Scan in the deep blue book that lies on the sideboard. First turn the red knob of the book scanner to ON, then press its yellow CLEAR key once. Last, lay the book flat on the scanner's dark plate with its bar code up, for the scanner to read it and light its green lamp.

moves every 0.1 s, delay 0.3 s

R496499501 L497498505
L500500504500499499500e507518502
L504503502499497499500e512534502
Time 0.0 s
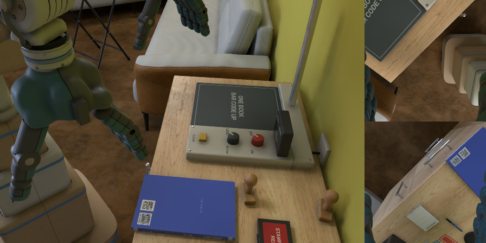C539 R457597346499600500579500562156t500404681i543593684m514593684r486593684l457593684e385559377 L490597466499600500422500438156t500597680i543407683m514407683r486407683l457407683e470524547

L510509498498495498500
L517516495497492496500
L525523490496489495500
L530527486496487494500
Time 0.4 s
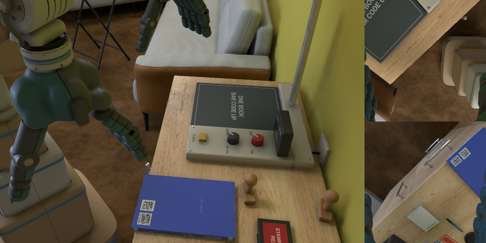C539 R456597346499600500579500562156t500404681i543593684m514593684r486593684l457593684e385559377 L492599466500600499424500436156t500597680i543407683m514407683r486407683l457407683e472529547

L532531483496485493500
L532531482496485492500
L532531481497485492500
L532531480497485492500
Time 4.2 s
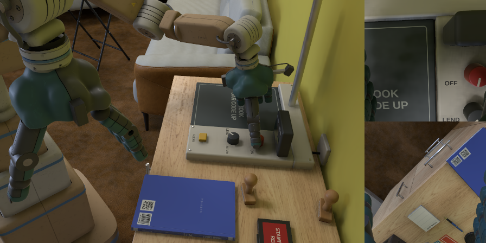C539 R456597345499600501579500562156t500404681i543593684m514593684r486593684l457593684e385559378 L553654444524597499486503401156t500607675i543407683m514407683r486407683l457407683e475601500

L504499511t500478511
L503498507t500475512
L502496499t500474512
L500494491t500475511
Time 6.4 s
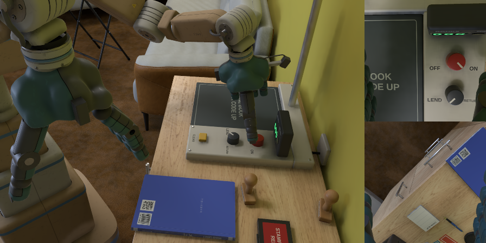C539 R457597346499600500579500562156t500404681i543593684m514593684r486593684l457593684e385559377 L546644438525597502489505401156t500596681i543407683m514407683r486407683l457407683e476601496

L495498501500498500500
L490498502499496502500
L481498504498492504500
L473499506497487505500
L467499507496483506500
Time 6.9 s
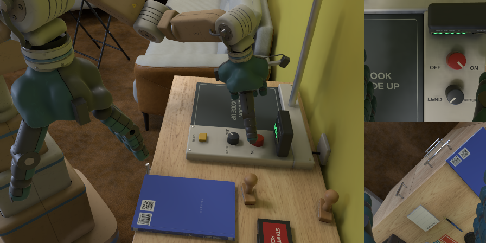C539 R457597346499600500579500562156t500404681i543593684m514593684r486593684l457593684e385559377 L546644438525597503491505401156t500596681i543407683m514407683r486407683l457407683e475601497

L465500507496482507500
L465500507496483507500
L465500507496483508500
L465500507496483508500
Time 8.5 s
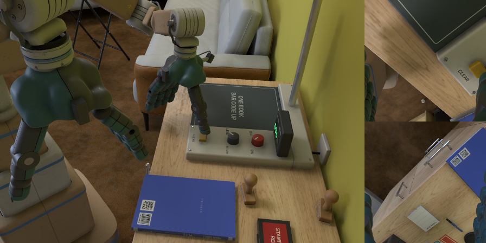C539 R457597346499600500579500562156t500404681i543593684m514593684r486593684l457593684e385559377 L497651445493599490570498429156t500596681i543407683m514407683r486407683l457407683e466609523

L499496501
L499489499
L499481497
L499478495
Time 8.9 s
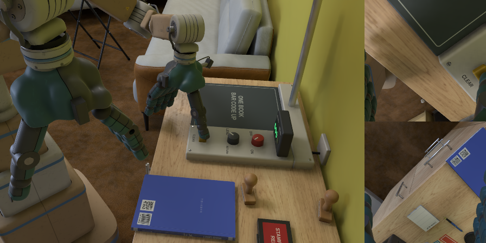C539 R456597346499600500579500562156t500404681i543593684m514593684r486593684l457593684e385559377 L497654445493599489570497429156t500597680i543407683m514407683r486407683l457407683e464611523

L499480495
L499486496
hold
L498497500
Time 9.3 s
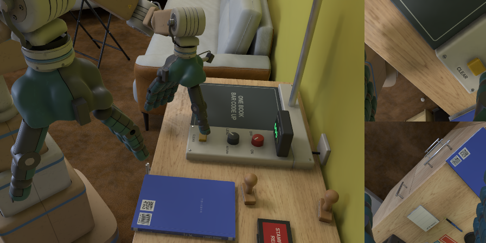C539 R457597346499600500579500562156t500404681i543593684m514593684r486593684l457593684e385559377 L497648444492599490570498429156t500597680i543407683m514407683r486407683l457407683e467608522

hold
hold
L500497495499499501500
L502496488498496501500
L504493477497493502500
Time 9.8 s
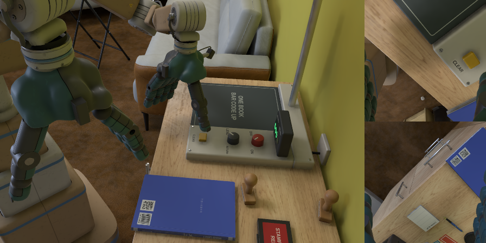C539 R457597346499600500579500562156t500404681i543593684m514593684r486593684l457593684e385559377 L497645443492599490570498429156t500597681i543407683m514407683r486407683l457407683e468607520

L506491468496491503500
L508490460496488504500
L508490455496487505500
L507489453496487504500
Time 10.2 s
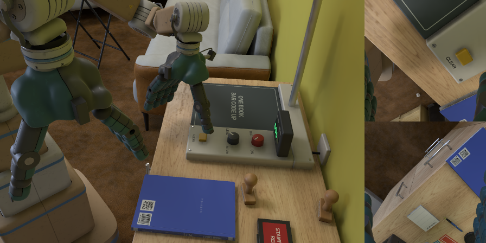C539 R457597346499600500579500562156t500404681i543593684m514593684r486593684l457593684e385559377 L498644437491599487574498433156t500597681i543407683m514407683r486407683l457407683e469608515

L507488453496487504500
L507487454496487504500
L507487454496487504500
L506488454496486503500
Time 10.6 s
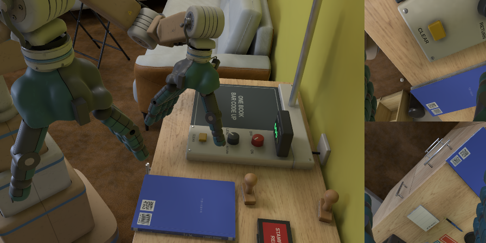C539 R457597346499600500579500562156t500404681i543593684m514593684r486593684l457593684e385559377 L503641418486597480585501448156t500597681i543407683m514407683r486407683l457407683e471608497

L506489454495486503500
L506493454496486504500
L506498455496486505500
L506505456496485506500
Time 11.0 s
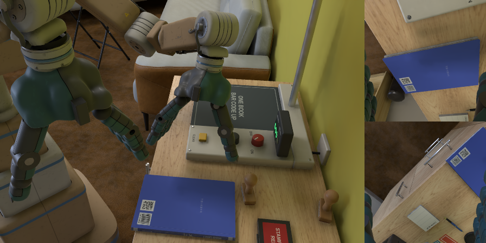C539 R457597346499600500579500562156t500404681i543593684m514593684r486593684l457593684e385559377 L506636397484595472594506466156t500596681i543407683m514407683r486407683l457407683e471604479

L506512460497484506500
L506517466498485505500
L504518473498487505500
L502514483498491503500
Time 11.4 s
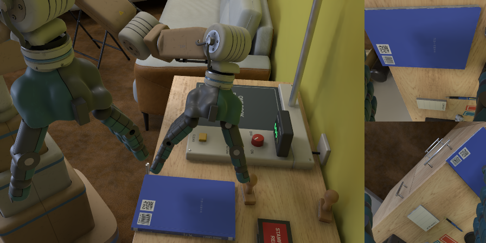C539 R457597346499600500579500562156t500404681i543593684m514593684r486593684l457593684e385559378 L509636377482591464598514486156t500596681i543407683m514407683r486407683l457407683e470597463

L501509492499494501500
L500504498499497500500
hold
hold
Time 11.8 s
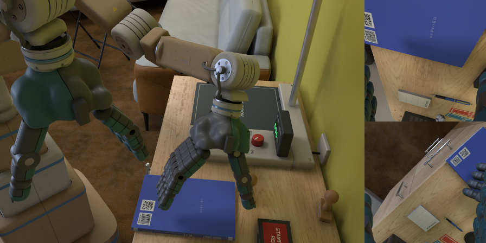C539 R457597346499600500579500562156t500404681i543593684m514593684r486593684l457593684e385559378 L512644364481589459597523503156t500596681i543407683m514407683r486407683l457407683e468591453

R496499501
hold
L497502502
L497508502
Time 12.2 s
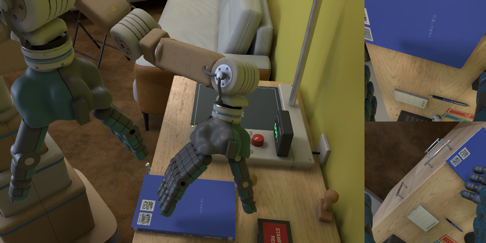C539 R457597346499600500579500562156t500404681i543593684m514593684r486593684l457593684e385559378 L512645363481589458597523506156t500596681i543407683m514407683r486407683l457407683e467591453

L498516503500499499500
L498519503
L494517501
L490510498
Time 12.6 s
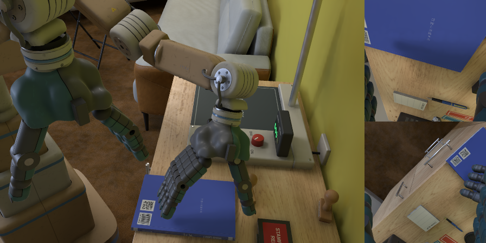C539 R457597346499600500579500562156t500404681i543593684m514593684r486593684l457593684e385559378 L512648363482589458597523506156t500596681i543407683m514407683r486407683l457407683e467591453

L484504496
L480500495
L478498493
L477498493
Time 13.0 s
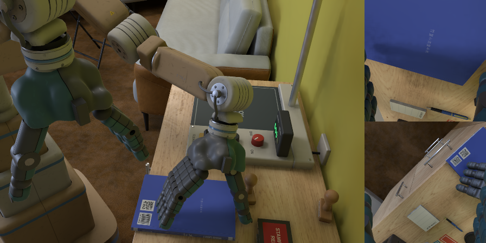C539 R457597346499600500579500562156t500404681i543593684m514593684r486593684l457593684e385559378 L511656362483589458597522506156t500596681i543407683m514407683r486407683l457407683e465594452

L477498492
L477499492t500499500
L477498492
L478498493
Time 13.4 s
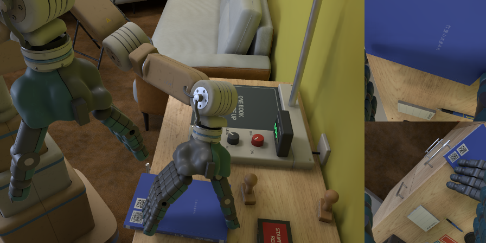C539 R457597346499600500579500562156t500404681i543593684m514593684r486593684l457593684e385559378 L502656359483589458597521507156t500597680i543407683m514407683r486407683l457407683e461600453

L480497494
L483495494
L490489496t500498500
L497483499
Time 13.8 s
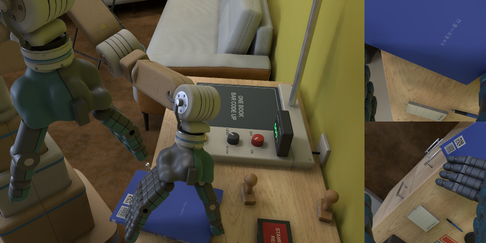C539 R457597346499600500579500562156t500404681i543593684m514593684r486593684l457593684e385559378 L494656355483589458597521507156t500597680i543407683m514407683r486407683l457407683e457604452

L500481502t500499500
L499484502t500501500
L499490502
hold
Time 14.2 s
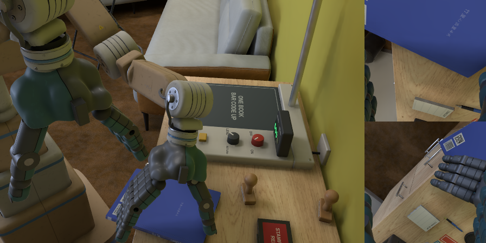C539 R457597346499600500579500562156t500404681i543593684m514593684r486593684l457593684e385559378 L491652354483589458597522507156t500595680i543407683m514407683r486407683l457407683e455605451

hold
hold
L497497503499499500500t500494500i500506500m500506500r500506500l500506500
L494495507496498501500t500488500i500511500m500511500r500511500l500511500
L490493513492496503500t500488500i500512500m500512500r500512500l500512500
